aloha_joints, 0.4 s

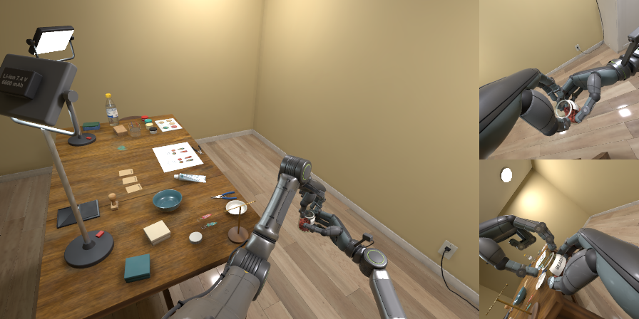R joints 34 -6 64 81 -41 9, 768 91 76, 0 100 0, 100 0 0, 48, tips 18 23 148, 24 88 149, 4 88 149, -15 87 145, -33 85 130. L joints 50 5 85 23 -97 -13, 768 97 122, 0 1 -100, -81 58 0, 51, tips 18 -22 148, 28 -90 149, 7 -91 149, -12 -49 70, -26 -48 63. Torso joints 792. Camera 21 190 747, 83 20 -52, 27 -96 6
[0.877, 0.087, 1.490, 0.396, -1.687, -0.233, 0.45, 0.018, -0.022, 0.148, 0.028, -0.090, 0.149, 0.007, -0.091, 0.149, -0.012, -0.049, 0.070, -0.026, -0.048, 0.063, 0.596, -0.100, 1.115, 1.417, -0.715, 0.158, 0.42, 0.018, 0.023, 0.148, 0.024, 0.088, 0.149, 0.004, 0.088, 0.149, -0.015, 0.087, 0.145, -0.033, 0.085, 0.130, 0.792]

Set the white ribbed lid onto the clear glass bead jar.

[0.884, 0.096, 1.499, 0.405, -1.702, -0.225, 0.49, 0.018, -0.017, 0.148, 0.028, -0.094, 0.149, 0.008, -0.094, 0.149, -0.012, -0.049, 0.076, -0.026, -0.048, 0.069, 0.596, -0.100, 1.117, 1.416, -0.715, 0.160, 0.29, 0.021, 0.058, 0.138, 0.024, 0.069, 0.144, 0.005, 0.078, 0.146, -0.014, 0.083, 0.144, -0.033, 0.084, 0.130, 0.792]
